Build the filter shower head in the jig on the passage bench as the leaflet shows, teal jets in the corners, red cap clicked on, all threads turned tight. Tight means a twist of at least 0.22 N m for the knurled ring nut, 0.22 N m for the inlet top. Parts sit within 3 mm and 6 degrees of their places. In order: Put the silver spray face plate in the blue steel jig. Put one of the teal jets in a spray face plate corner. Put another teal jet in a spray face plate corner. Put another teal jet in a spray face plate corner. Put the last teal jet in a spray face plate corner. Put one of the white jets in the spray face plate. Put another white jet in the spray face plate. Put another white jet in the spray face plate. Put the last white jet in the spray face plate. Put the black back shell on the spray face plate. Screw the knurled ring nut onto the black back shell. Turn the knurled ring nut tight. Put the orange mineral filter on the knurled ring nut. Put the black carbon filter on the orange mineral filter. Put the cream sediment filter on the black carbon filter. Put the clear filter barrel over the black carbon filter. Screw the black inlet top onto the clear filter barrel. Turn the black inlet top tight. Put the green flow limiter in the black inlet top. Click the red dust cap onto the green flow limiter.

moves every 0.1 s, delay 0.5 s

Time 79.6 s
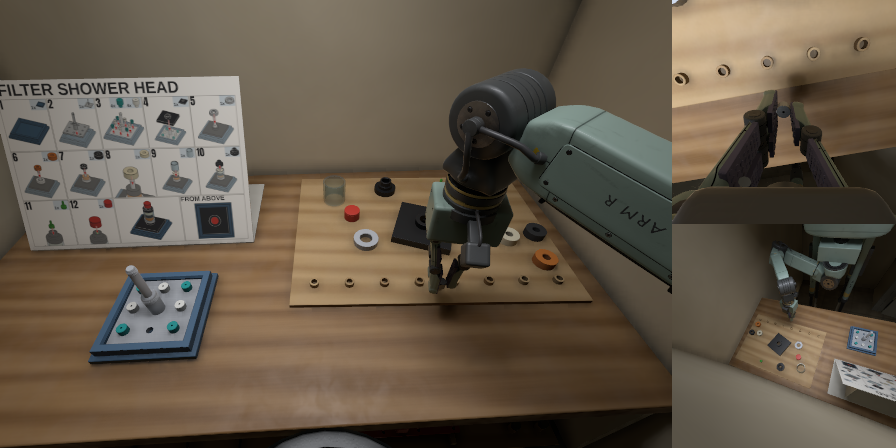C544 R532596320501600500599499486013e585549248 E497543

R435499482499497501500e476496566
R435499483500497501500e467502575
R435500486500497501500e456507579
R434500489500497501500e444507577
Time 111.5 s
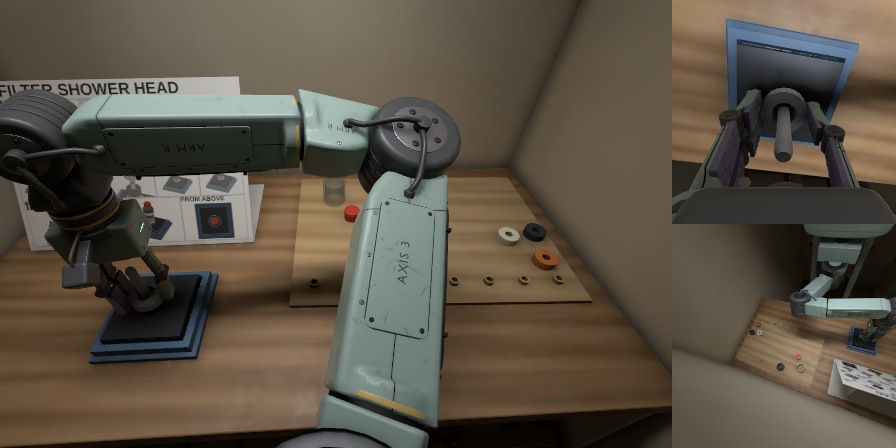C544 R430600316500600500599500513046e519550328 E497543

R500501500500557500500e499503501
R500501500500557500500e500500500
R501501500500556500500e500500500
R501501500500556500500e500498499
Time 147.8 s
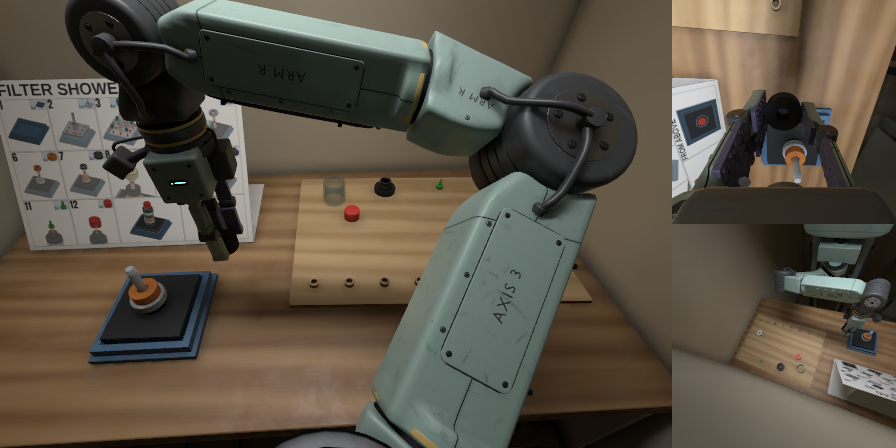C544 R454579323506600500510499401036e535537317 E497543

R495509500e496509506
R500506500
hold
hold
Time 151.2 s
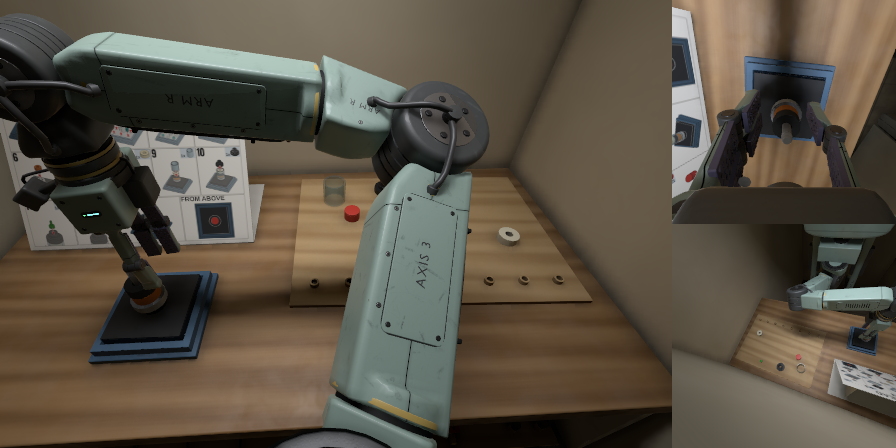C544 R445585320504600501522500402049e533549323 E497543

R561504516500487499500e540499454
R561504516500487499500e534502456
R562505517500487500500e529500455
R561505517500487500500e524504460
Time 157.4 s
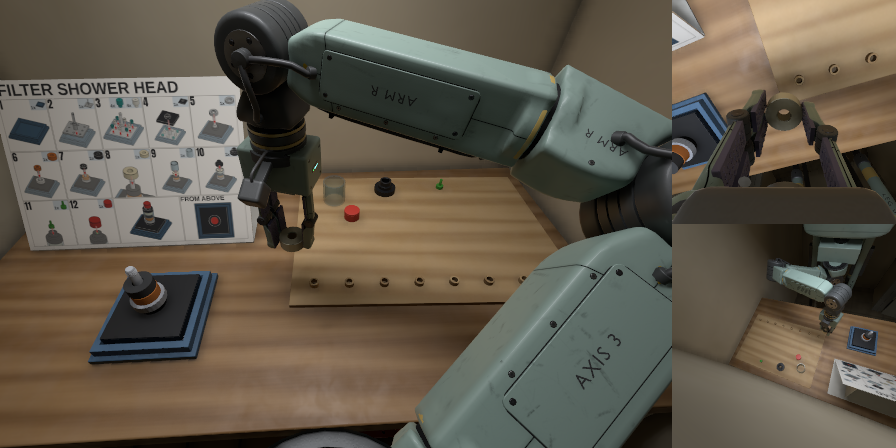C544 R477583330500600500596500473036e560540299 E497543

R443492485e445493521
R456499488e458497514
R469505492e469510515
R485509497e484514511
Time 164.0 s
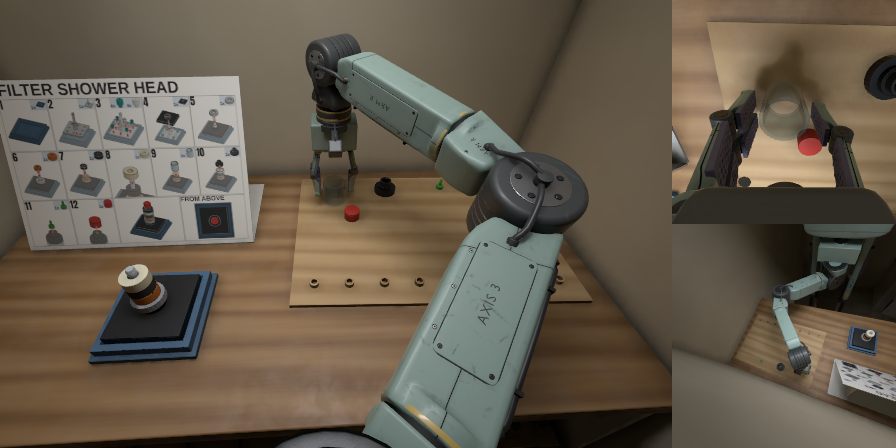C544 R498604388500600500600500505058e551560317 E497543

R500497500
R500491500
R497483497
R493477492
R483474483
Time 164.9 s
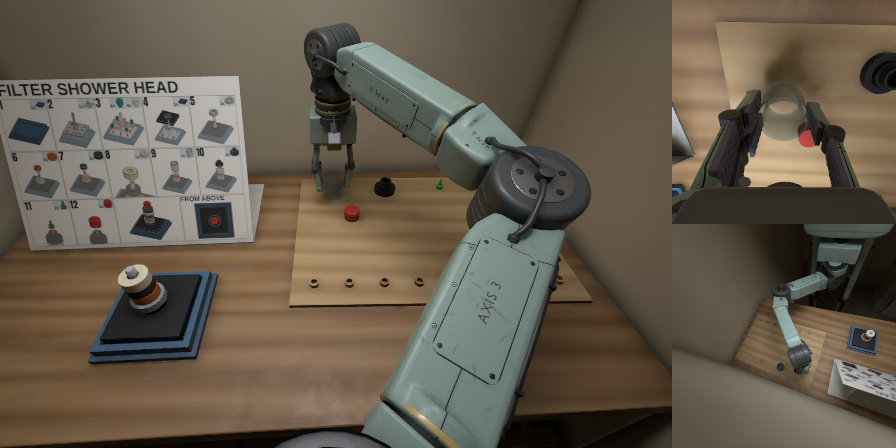C544 R497598387500600500600500505047e550557317 E497543

R458485457
R458485457
R458485456
R458484457
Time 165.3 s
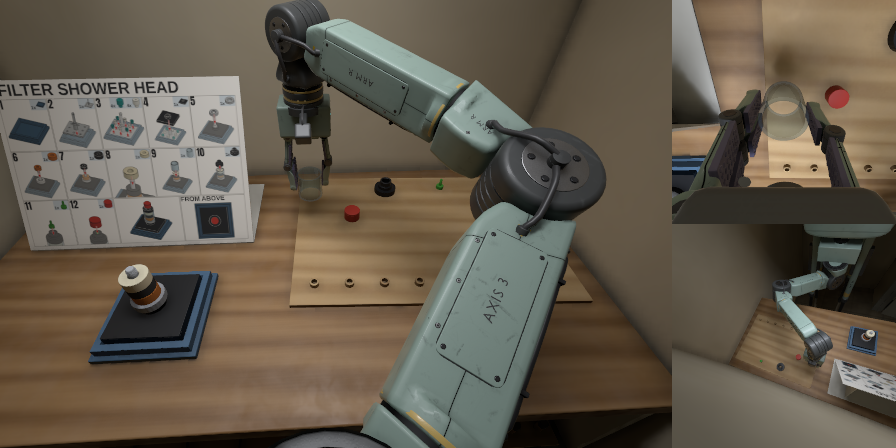C544 R482589372500600501600500505047e549551315 E497543

R458484457e477480503
R457485456
R457485456e470492510
R458485457e466497513
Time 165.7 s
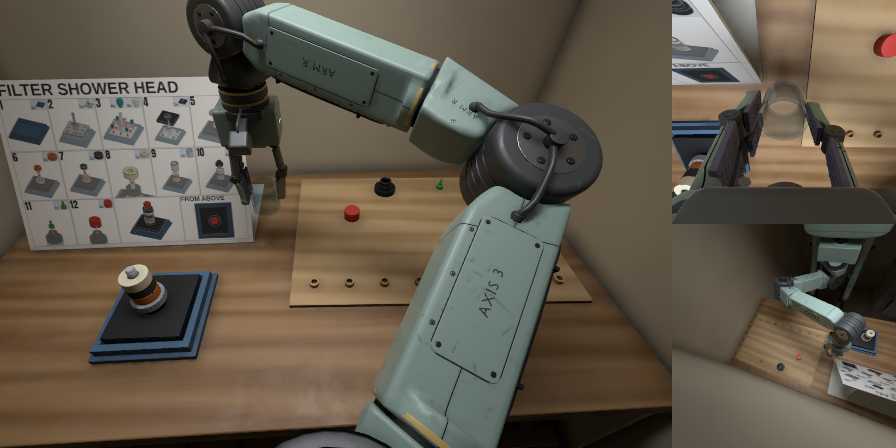C544 R467583355500600501600499505047e545546316 E497543

R460485459e463497512
R465490463e465500512
R473499472e473502509
R484506484
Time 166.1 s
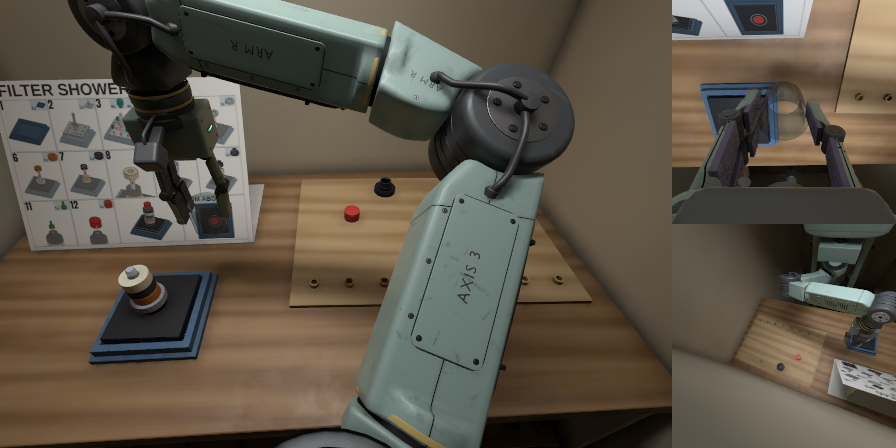C544 R446576334500600501600500505047e532537318 E497543

R494509494
R499507499
hold
hold
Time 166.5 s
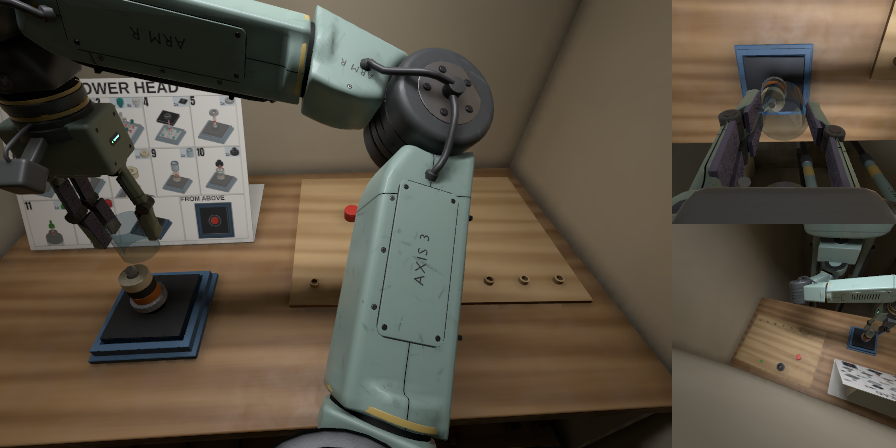C544 R432572318500600500600500505047e518537323 E497543

R500500500
hold
R500504500
R500510500
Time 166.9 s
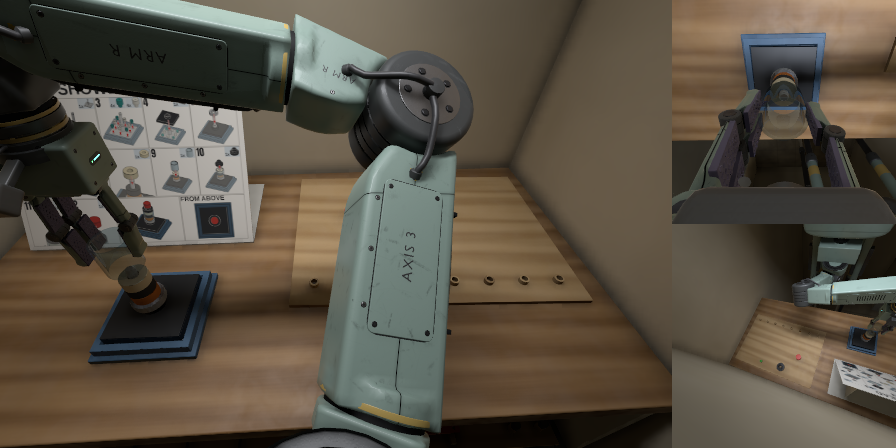C544 R430575316500600500600500505047e517538323 E497543

R500514500
R500513500
R500513500
R500515500
R500518501
R500521500
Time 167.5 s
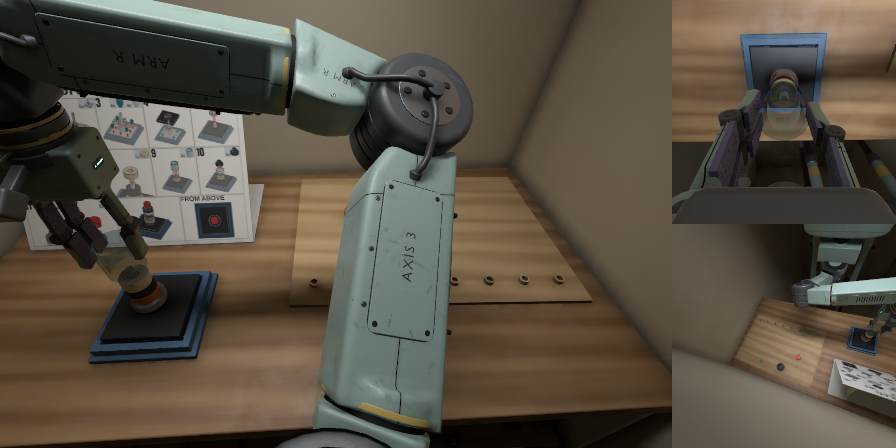C544 R430577316500600500600500505047e517539324 E497543

R500520500
R500514500
R500507500
R501503500
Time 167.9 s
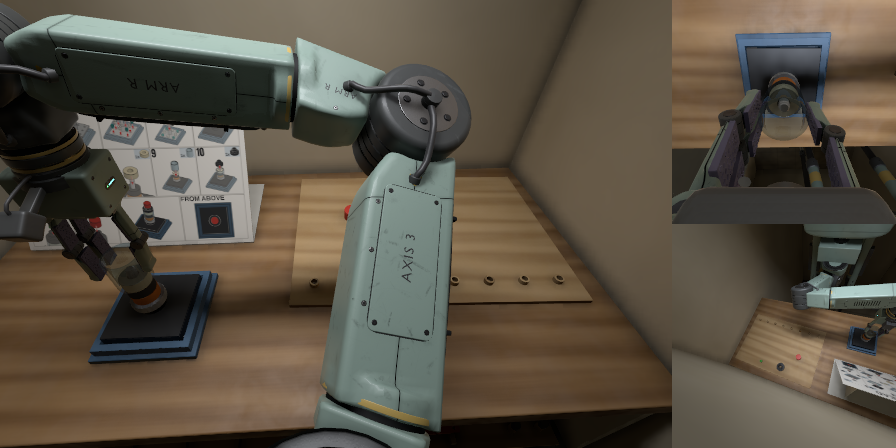C544 R430584316500600500600500505047e518542325 E497543

hold
hold
R500501500500500500511
hold
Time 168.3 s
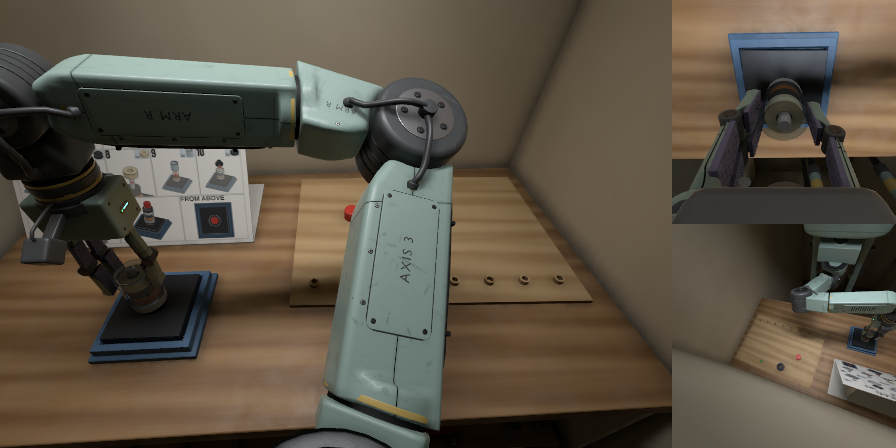C544 R430591316500600500600500505047e519545326 E497543

hold
hold
R500499500
R500494500
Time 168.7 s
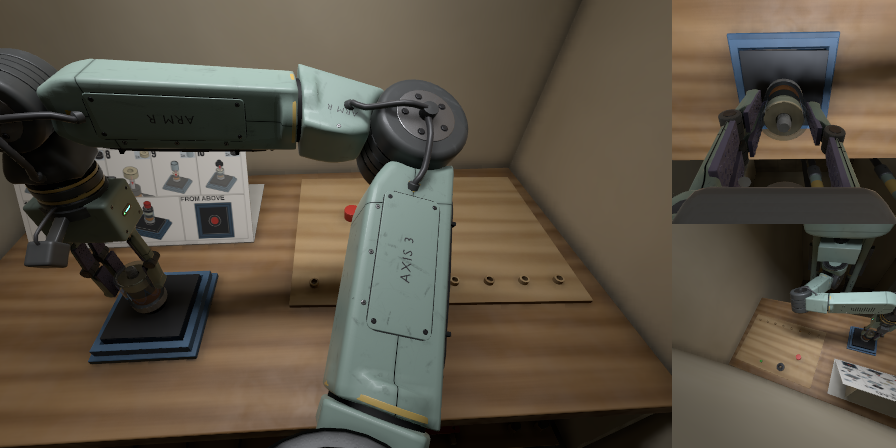C544 R430591316500600500600500505047e519545326 E497543

R500487500
R502477501
R506469505
R520470517
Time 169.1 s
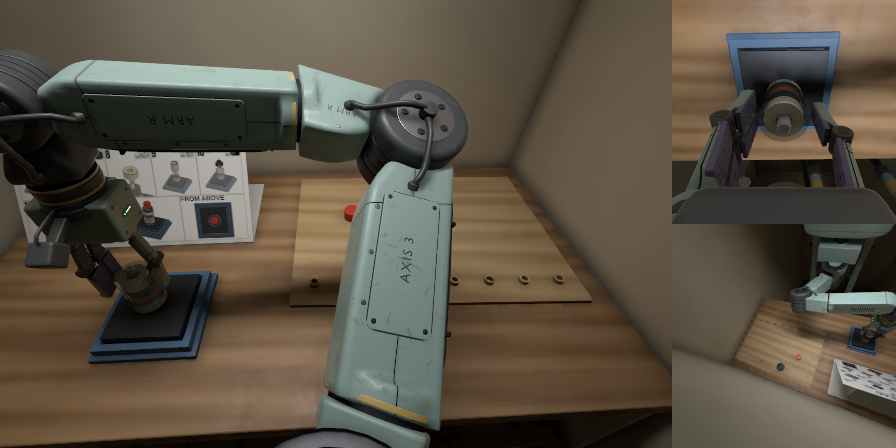C544 R430592316500600500600500505058e519545326 E497543

R535478529
R545491536
R548503539
R549508540e537516490
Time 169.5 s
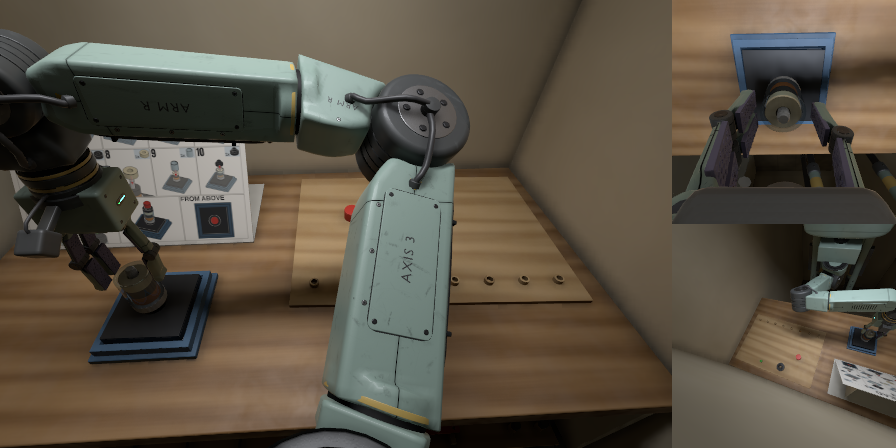C544 R431584317500600500600500505058e519542325 E497543

R548510539e535506484
R550510541e534500480
R548509540e528505484
R549509540e524500483
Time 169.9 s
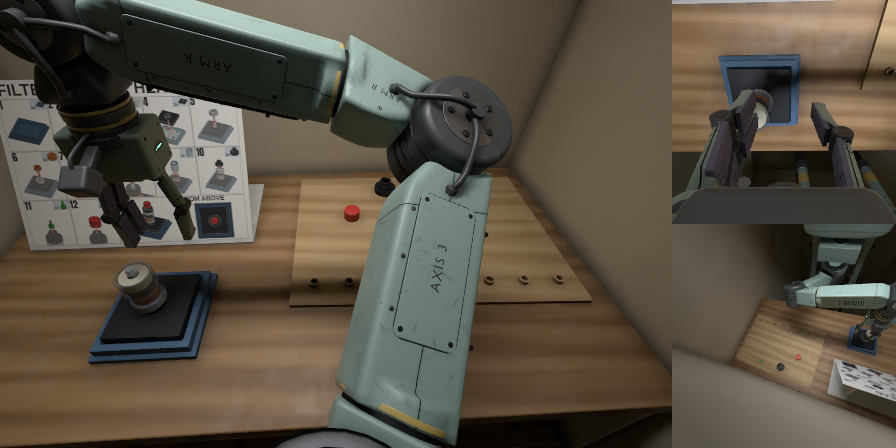C544 R446577330499600500600501505058e534546322 E497543

R548510539e520499484
R549509540e516503488
R548509540
R549510541
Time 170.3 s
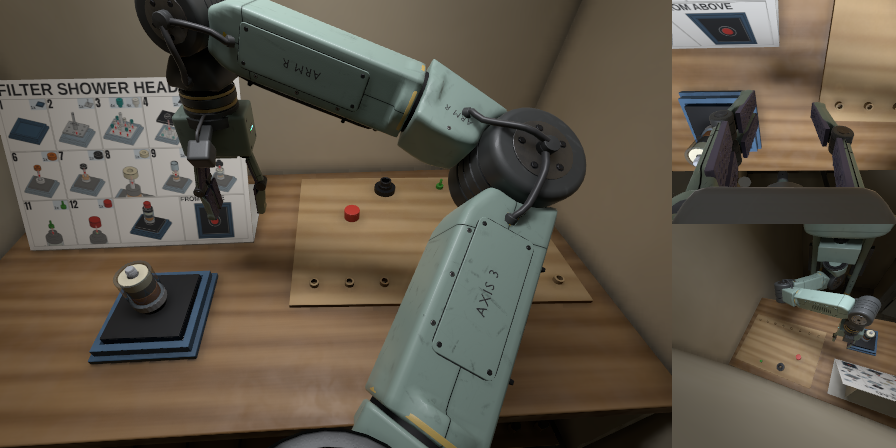C544 R467581347499600500600501505058e549549315 E497543

R549510540
R548509539
R548510539
R546511539
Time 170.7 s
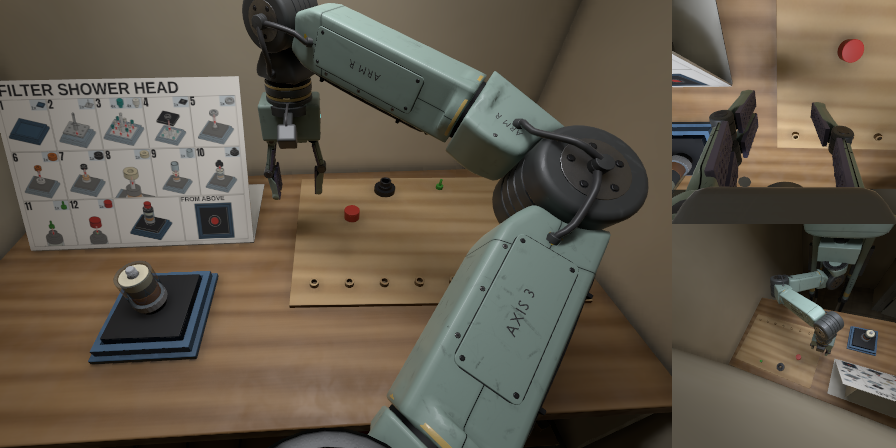C544 R488585365499600499600501505058e556551310 E497543

R543513537
R531519527
R517524516
R507520507
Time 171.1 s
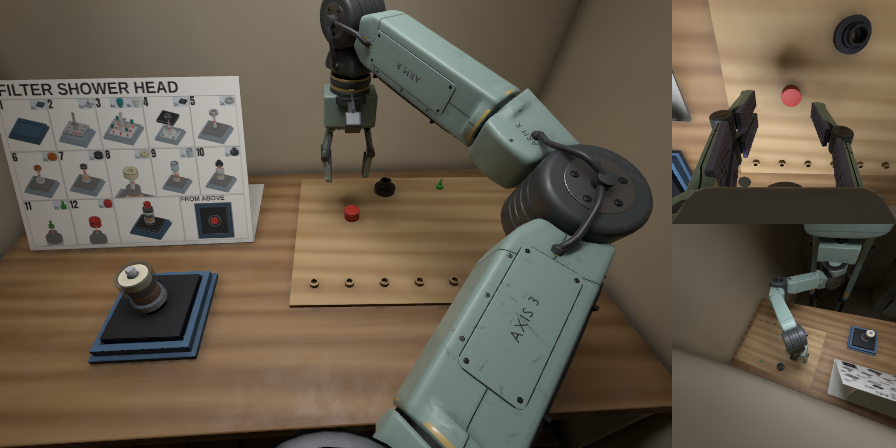C544 R510589383499600499600501505058e557555311 E497543

R501513502
hold
R499501500
hold
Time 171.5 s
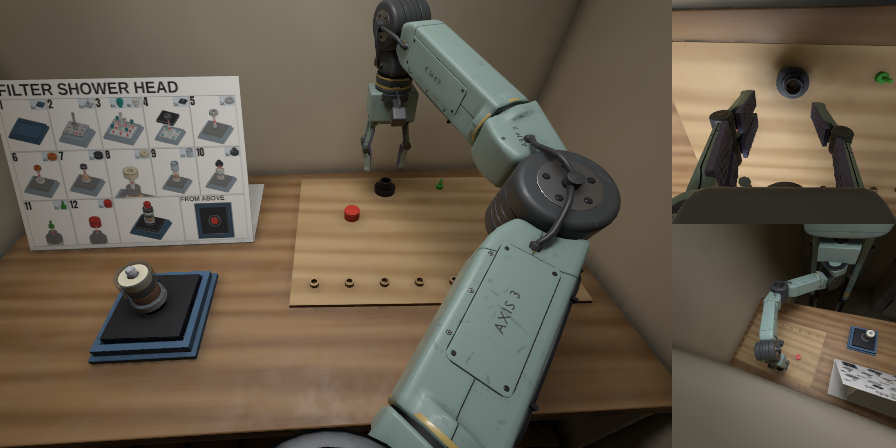C544 R526596396499600499600501505058e555559314 E497543

hold
R500506500
R500512500
R500517500
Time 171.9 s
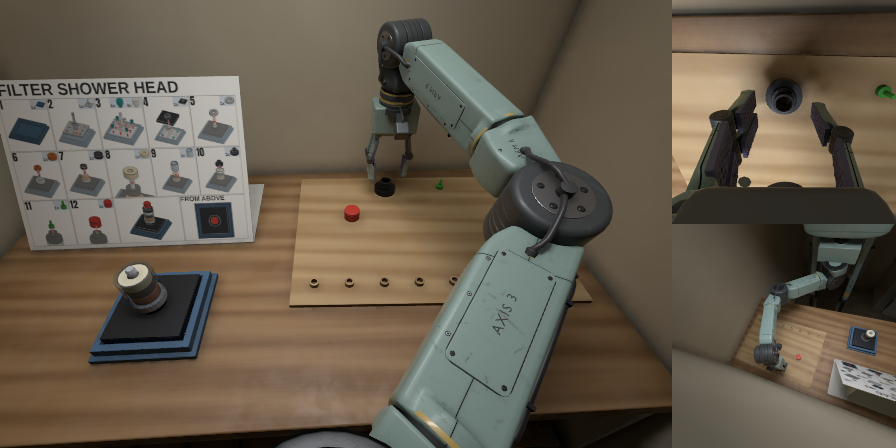C544 R527601397500600500600500505058e556561314 E497543

R500518500
R500517500
R500513500
R500507500
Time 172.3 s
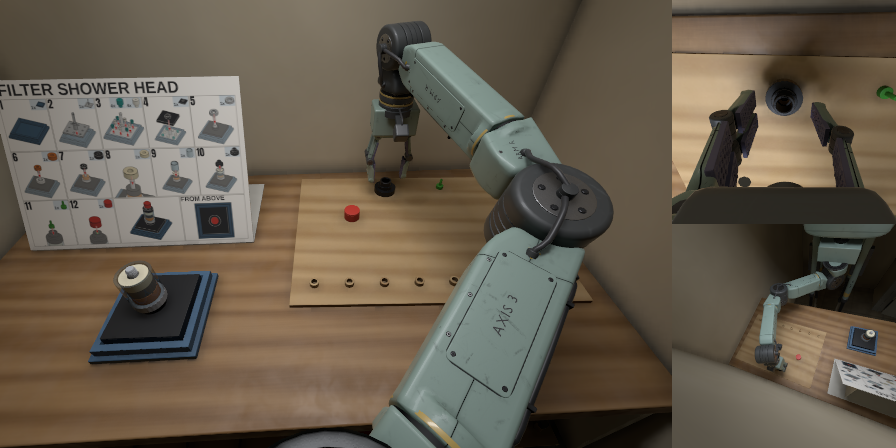C544 R527603397500600500600500505058e556562314 E497543

hold
hold
R500500500500500500479
hold
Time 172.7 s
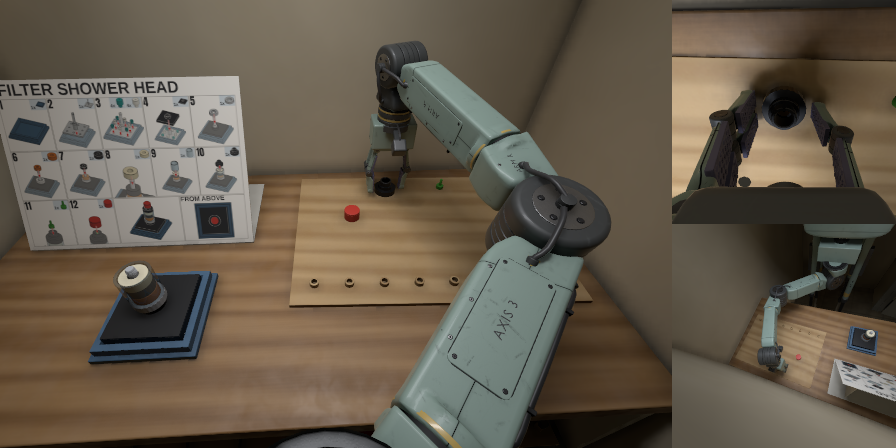C544 R527610397500600500600500505058e558565314 E497543

hold
hold
hold
hold
R500499500
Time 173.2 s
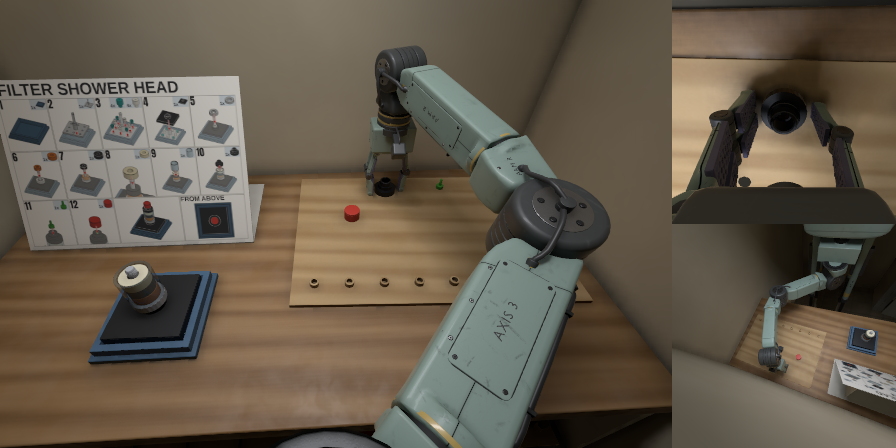C544 R527611397500600500600500505054e558566314 E497543

R500494500
R499488499
R494480496500498500500
R487475490500496500500
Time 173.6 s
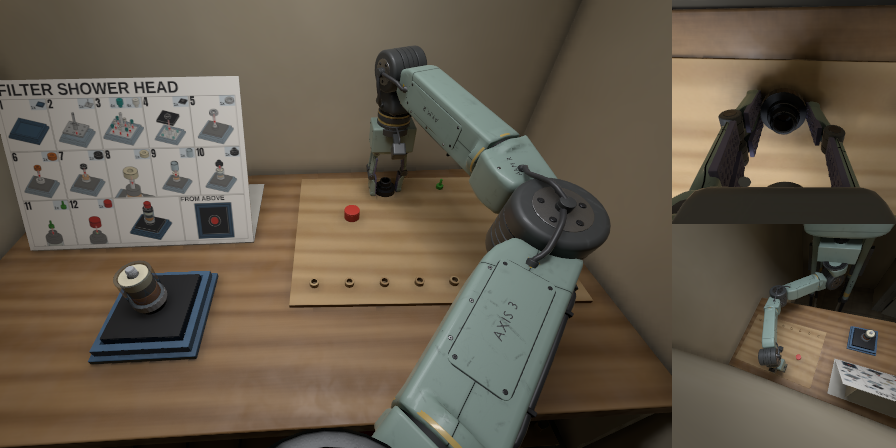C544 R527611397500600500600500505046e558566314 E497543

R473476479500490500500
R462482468500483500500
R456486463499480500500
R453487462499480500500
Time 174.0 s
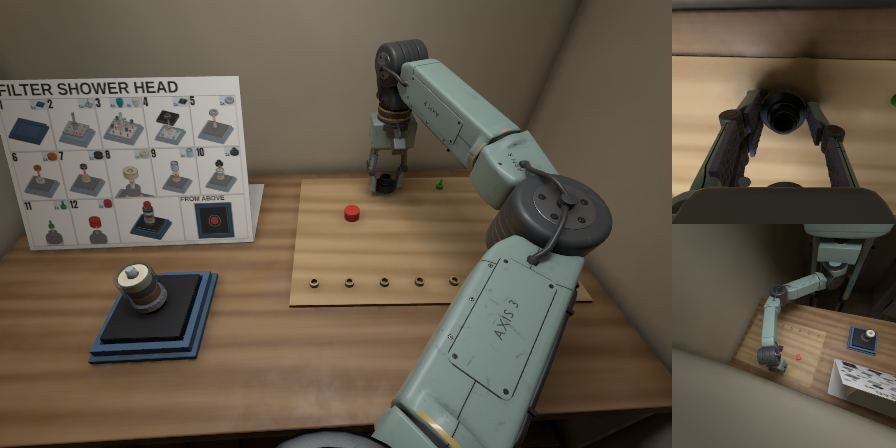C544 R526606396500600500600500506046e557563313 E497543

R453488463499481500500e498484496
R454488462499481501500e496480496
R453488461499481501500e493485500
R452488461499481501500e490491505
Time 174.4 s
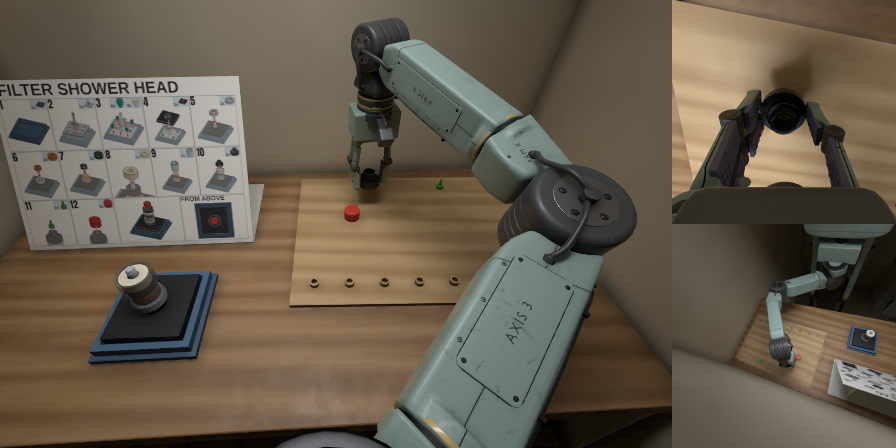C544 R511597384500600501596499527046e559559311 E497543

R452488462499481500500
R453488462499481500500
R453488462499480501500
R453488462499480501500
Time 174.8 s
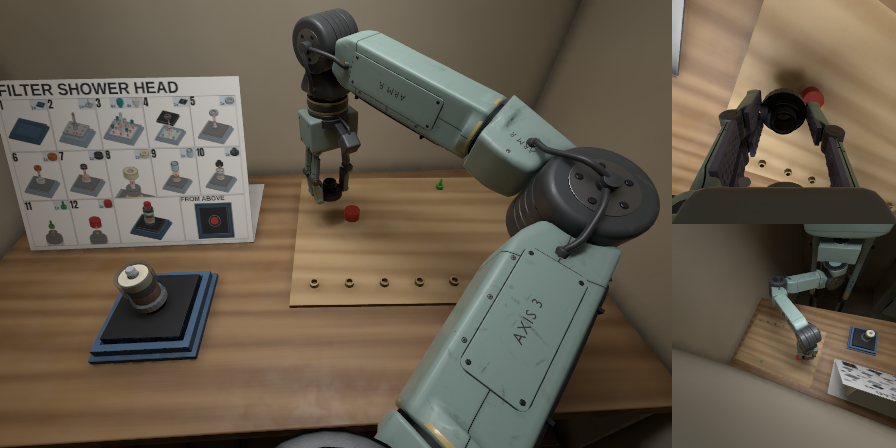C544 R491592367501600501585499553046e557552309 E497543

R452488462499480500500e470498519
R453488462499480500500e467497519
R452488462499480500500
R453487463499481501500
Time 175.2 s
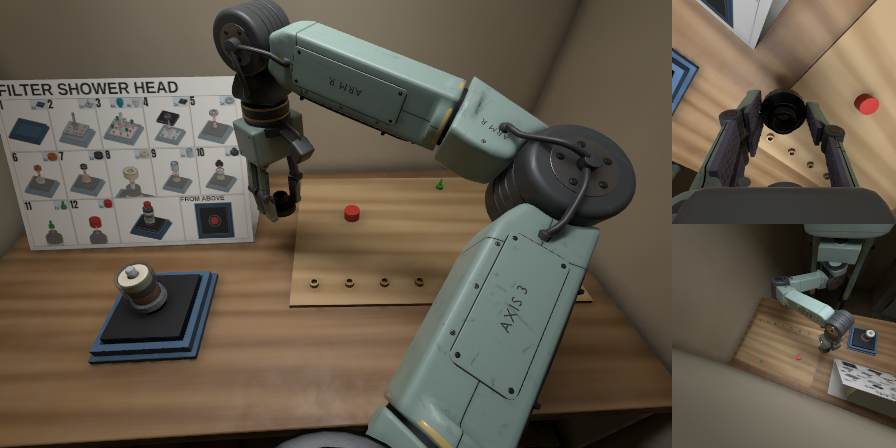C544 R471587351500600501566499575046e550549314 E497543

R454488463499481501500
R457490464500482501500
R466497473500486500500
R477504481500490500500
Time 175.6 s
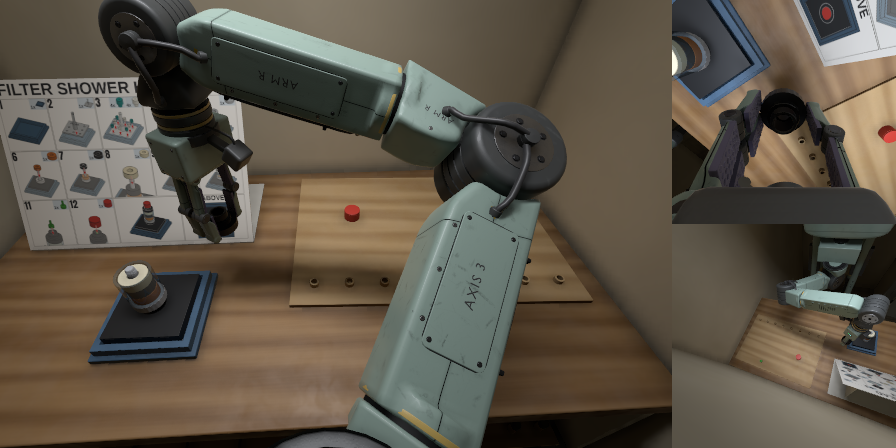C544 R451581334501600500541499591046e536546321 E497543

R488509491499495501500e491500502
R496509497e500502501
R500505500
hold
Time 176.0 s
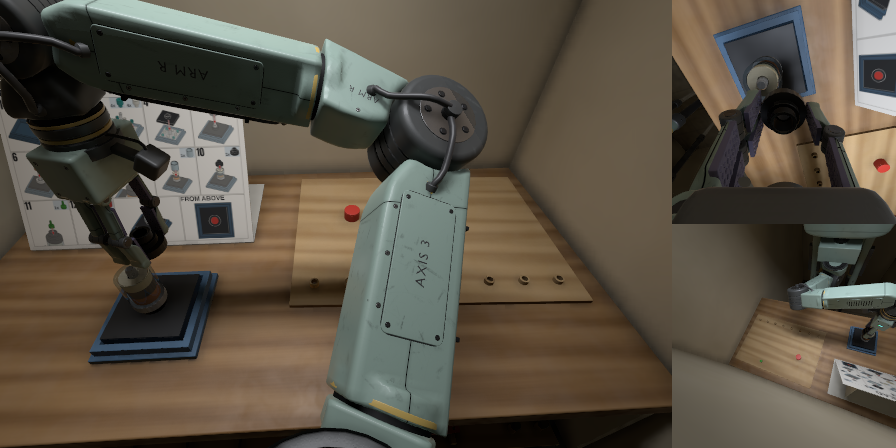C544 R433578319501600501516499599046e519543326 E497543

hold
hold
R500503501
R500506501
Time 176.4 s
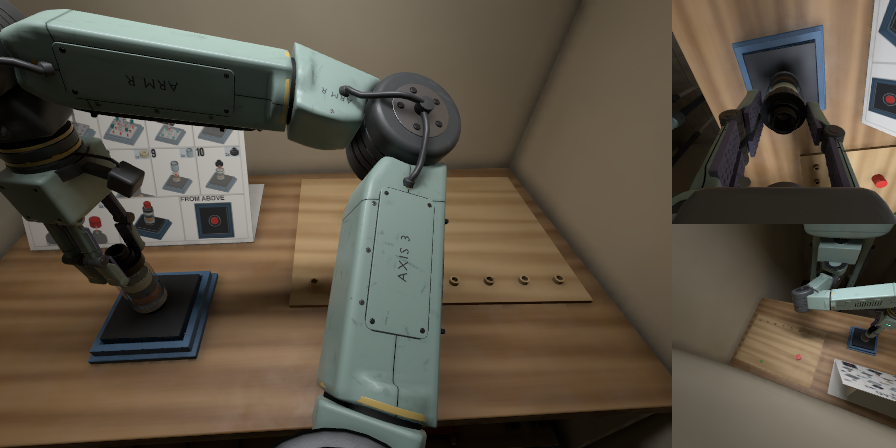C544 R430581316500600500512500599046e517543326 E497543

R500507500
R501507500
hold
hold
R500501500500517500500
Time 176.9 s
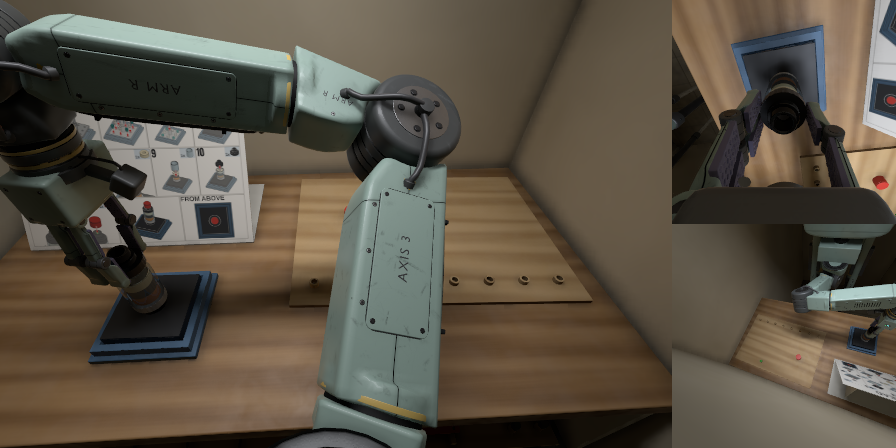C544 R430582316500600500512500599046e517544326 E497543

R500501500500535500500e502493496
R500501500500548500500e502493496
R500501500500553500500e503491495
R500501500500555500500e502493496
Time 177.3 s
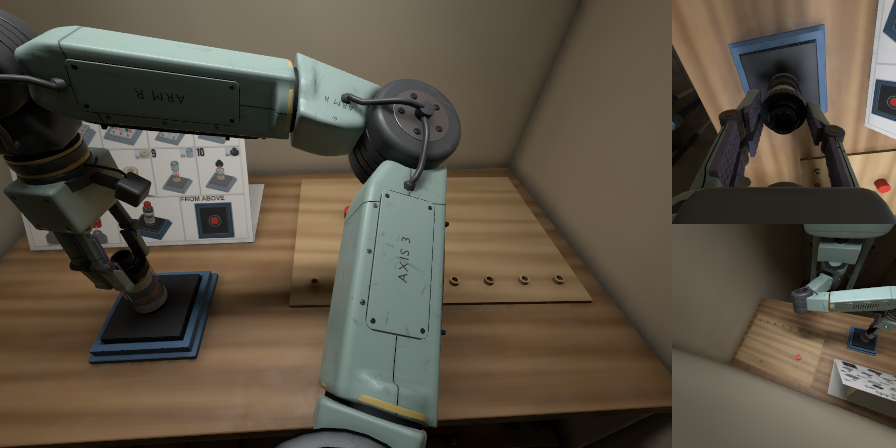C544 R430584316500600500512500599046e517545327 E497543

R500501500500554500500e500502501
R500501500500556500500e500500500
R500501500500555500500e500499500
R500501500500556500500e500500500
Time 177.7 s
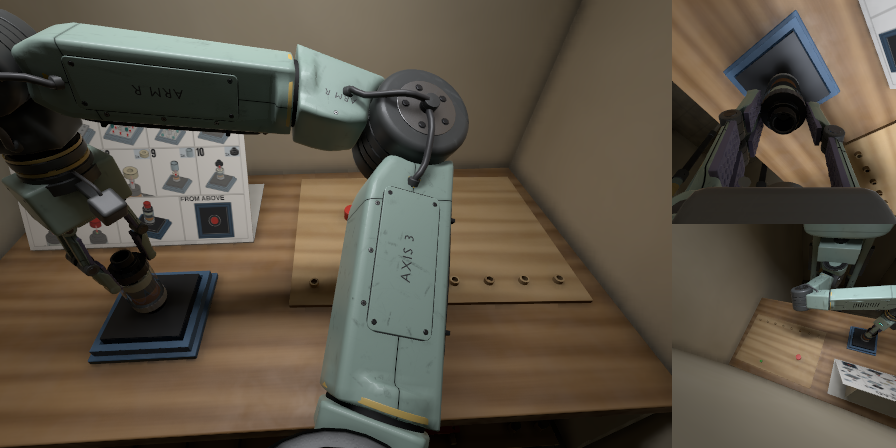C544 R430584316500600500569500572046e518541325 E497543

R500501500500555500500e499501500
R500501500500555500500e499502501
R499501500500555500500e499501501
R499501500500554500500e499500500
